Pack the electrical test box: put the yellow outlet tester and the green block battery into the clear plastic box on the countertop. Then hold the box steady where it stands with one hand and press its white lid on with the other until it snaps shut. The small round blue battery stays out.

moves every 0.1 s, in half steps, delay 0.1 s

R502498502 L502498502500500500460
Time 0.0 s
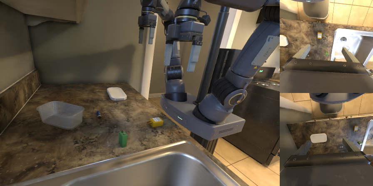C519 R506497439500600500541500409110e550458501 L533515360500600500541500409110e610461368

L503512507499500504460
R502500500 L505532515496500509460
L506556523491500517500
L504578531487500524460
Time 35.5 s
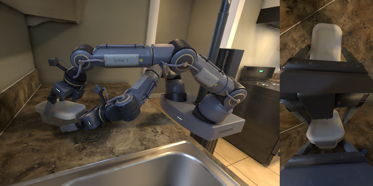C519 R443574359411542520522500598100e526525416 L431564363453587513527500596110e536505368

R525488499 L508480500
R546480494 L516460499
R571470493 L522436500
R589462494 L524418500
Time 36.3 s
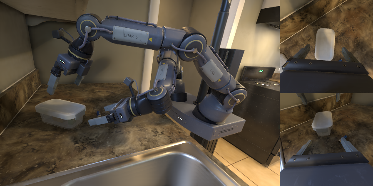C519 R471563358411542519521500598100e538505417 L437539363453587513527500596110e541494370

R523490506 L505478505
R509496504
R502498502
hold
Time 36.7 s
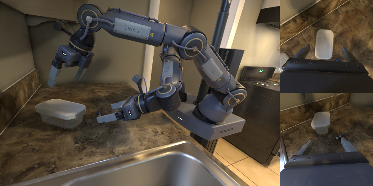C519 R474562358411542520522500598100e540504417 L437536363453588513527500596110e542494370

hold
hold
hold
hold
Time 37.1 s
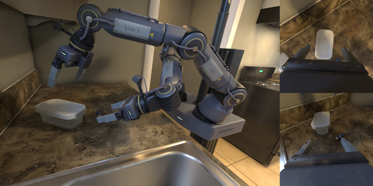C519 R474562358411542520522500598100e540504417 L438536363453588513527500596110e542494370

hold
hold
hold
hold
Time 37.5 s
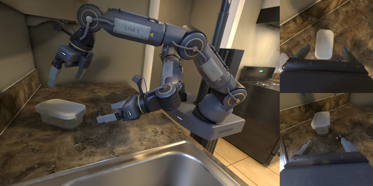C519 R474562358411542520522500598100e540504417 L438536363453588513527500596110e542494370

done
